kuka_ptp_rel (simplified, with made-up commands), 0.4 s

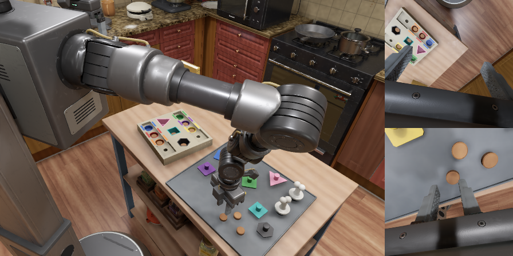R joints 59 91 -119 119 -33 -24 -41, 178 -527 67, 0 0 -100, -57 -82 0, 32. L joints 136 5 -92 125 -61 37 -141, 314 15 491, 0 0 -100, 0 100 0, 110. Torso joints 914. Base. Camera -353 -615 832, 72 28 -64, 38 -92 2

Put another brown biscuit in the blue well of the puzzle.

R: PTP_REL {A1 -0.86, A2 0.11, A3 -0.81, A4 -0.82, A5 2.06, A6 0.36, A7 -1.33}
L: PTP_REL {A1 0.11, A2 -0.03, A3 0.22, A4 0.25, A5 0.07, A6 0.00, A7 0.39}
